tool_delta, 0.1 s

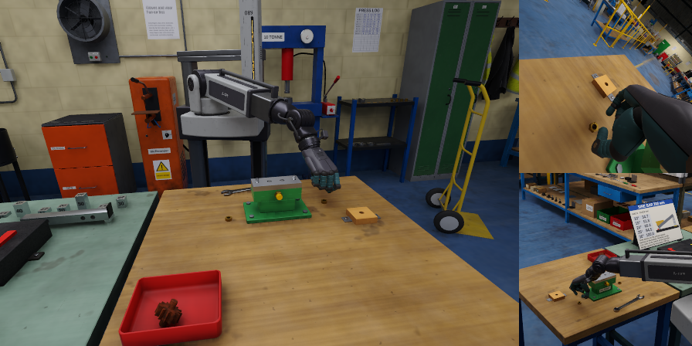R 186 358 766, 0 100 0, 47 0 -88, 9, tips 17 27 104, 18 66 104, 6 36 86, -9 31 78, -18 32 69. Base. Camera 394, -1 36 93, 100 2 0

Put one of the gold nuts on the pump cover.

R500500501500500500501t500501501i499502501m500500501r500500501l500500501 B500500500
